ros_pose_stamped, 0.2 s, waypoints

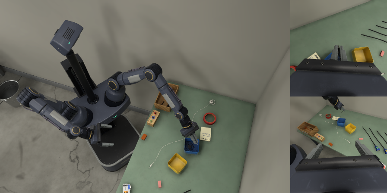R 401 -48 358, 36 74 -57, 91 -42 3, 110. L 690 392 190, 71 0 -71, 0 -100 1, 6. Camera 1081 -108 1751, -48 24 -85, 56 82 -9
right_pose: {position: {x: 0.4010, y: -0.0482, z: 0.3580}, orientation: {x: -0.744, y: -0.483, z: -0.395, w: 0.238}}
right_gripper: {position: 0.1100}
left_pose: {position: {x: 0.6900, y: 0.3925, z: 0.1897}, orientation: {x: 0.924, y: 0.003, z: 0.382, w: 0.002}}
left_gripper: {position: 0.0057}

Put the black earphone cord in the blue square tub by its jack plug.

right_pose: {position: {x: 0.4010, y: -0.0483, z: 0.3580}, orientation: {x: -0.744, y: -0.483, z: -0.396, w: 0.238}}
left_pose: {position: {x: 0.6894, y: 0.3924, z: 0.1471}, orientation: {x: 0.936, y: 0.002, z: 0.353, w: 0.000}}
left_gripper: {position: 0.0000}
